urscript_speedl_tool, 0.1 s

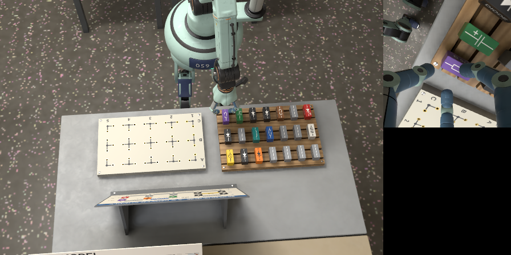R 111 1614 935, 0 100 1, 7 1 -100, 39, tips 0 -28 146, 24 14 146, -24 14 146. Base. Camera 2478, -1 89 46, 100 1 0

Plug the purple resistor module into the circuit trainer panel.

speedl(in_tool([0.023, 0.010, 0.030, 0.00, 0.00, 0.00]), a=5)
rq_move(184)
set_thumb([0.000, 0.000, 0.000])
set_index([0.000, 0.000, 0.000])
set_middle([0.000, 0.000, 0.000])
set_base([0.000, 0.000, 0.00])
